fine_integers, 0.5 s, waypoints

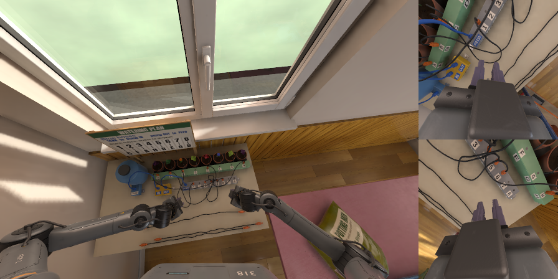R 258 -130 175, 18 18 -97, 93 -36 11, 20. L 215 163 175, 24 -14 -96, -84 -53 -14, 20. Base. Head 0 66. Camera 219 0 1017, 41 0 -91, 0 -100 0
25802,-12989,17463,-25232,-17538,-3933,2047,21468,16260,17475,27086,-15254,4437,2040,0,0,0,3,11535

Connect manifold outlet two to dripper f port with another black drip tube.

17065,-16305,12644,-23459,-22660,1404,2047,10471,31936,13289,25621,-19895,-858,2040,10,8,4,6,11534
